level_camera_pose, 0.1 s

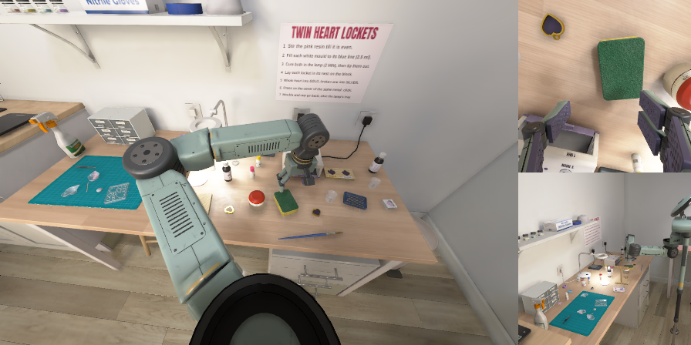R 123 476 420, -3 98 18, -98 1 -21, 80. Base. Head 4 45. Camera 573, 0 71 71, 100 0 0
R531619355497598518402501479080 B500500500 E500500

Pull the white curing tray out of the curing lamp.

R538623365498592539400501492080
